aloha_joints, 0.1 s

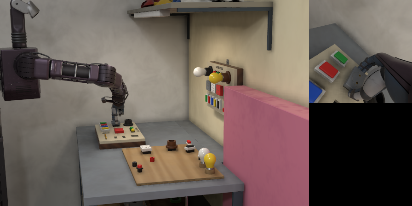R joints 83 18 -109 81 101 -32 -24, 505 70 60, 0 0 -100, 20 98 0, 46, tips 13 9 105, 20 67 106, 5 68 105, -9 36 47, -18 35 43. Torso joints 715. Base. Camera -164 -2043 564, 38 91 -18, 92 -39 -2
[1.443, 0.319, -1.905, 1.416, 1.762, -0.566, -0.413, 0.57, 0.013, 0.009, 0.105, 0.020, 0.067, 0.106, 0.005, 0.068, 0.105, -0.009, 0.036, 0.047, -0.018, 0.035, 0.043, 0.715, 0.000, 0.000, 0.000]

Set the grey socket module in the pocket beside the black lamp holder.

[1.447, 0.321, -1.905, 1.421, 1.760, -0.568, -0.409, 0.60, 0.013, 0.007, 0.105, 0.020, 0.069, 0.106, 0.005, 0.070, 0.105, -0.009, 0.036, 0.047, -0.018, 0.035, 0.043, 0.715, 0.000, 0.000, 0.000]
